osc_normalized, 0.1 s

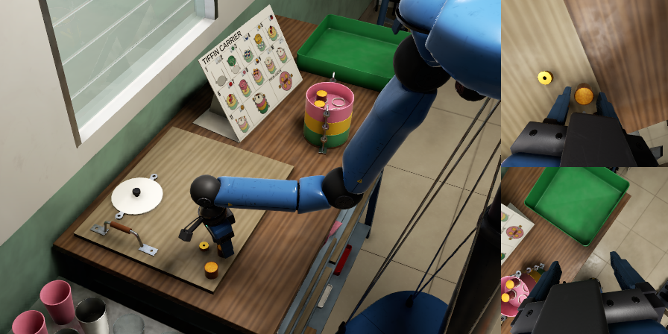R 548 -386 1149, 40 -15 -91, -34 -94 0, 94. L 364 501 900, -3 -17 -99, -99 16 0, 50. Base. Camera -475 1077 2122, 57 -46 -68, -62 -78 0

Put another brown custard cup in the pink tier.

[0.000, 0.000, 0.000, 0.000, 0.000, 0.000, -1.00, -0.002, 0.002, -0.024, 0.000, 0.000, 0.000, -0.06, 0.000, 0.000, 0.000]
